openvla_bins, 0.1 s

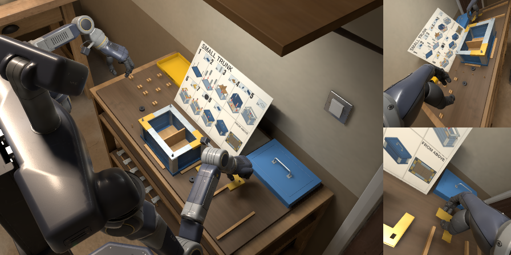R 163 176 1369, 0 65 76, 85 -40 33, 22, tips 15 29 124, 23 66 125, 7 66 125, -10 43 56, -22 41 51. L -284 -220 1512, 0 65 76, -100 -5 5, 33, tips 15 -22 124, 24 -70 125, 6 -71 125, -10 -40 66, -21 -39 60. Base. Camera 1222, 0 -65 -76

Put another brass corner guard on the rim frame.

119 112 125 128 119 117 18 128 128 128 128 128 128 128 128 128 128 128 128 128 128 128 128 128 128 128 128 128 88 128 128 128 128 128 128 128 128 128 128 128 128 128 128 128 128 128 128
